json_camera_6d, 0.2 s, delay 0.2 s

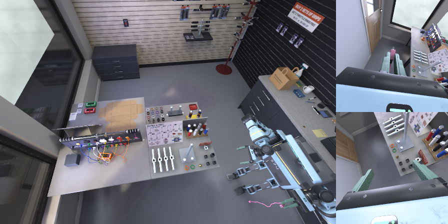R 608 370 1184, -68 40 61, 3 -82 57, 108. L 700 559 845, -88 44 19, -28 -80 53, 12. Base. Camera 1642, 3 -57 -82
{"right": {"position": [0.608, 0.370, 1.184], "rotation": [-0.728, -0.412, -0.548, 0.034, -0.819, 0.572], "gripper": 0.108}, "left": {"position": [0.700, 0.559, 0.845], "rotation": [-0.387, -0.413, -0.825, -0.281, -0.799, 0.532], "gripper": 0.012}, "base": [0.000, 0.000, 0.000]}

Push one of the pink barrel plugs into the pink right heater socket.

{"right": {"position": [0.607, 0.370, 1.184], "rotation": [-0.728, -0.412, -0.548, 0.034, -0.819, 0.572], "gripper": 0.108}, "left": {"position": [0.700, 0.558, 0.845], "rotation": [-0.387, -0.413, -0.824, -0.281, -0.799, 0.532], "gripper": 0.000}, "base": [0.007, 0.006, -0.014]}
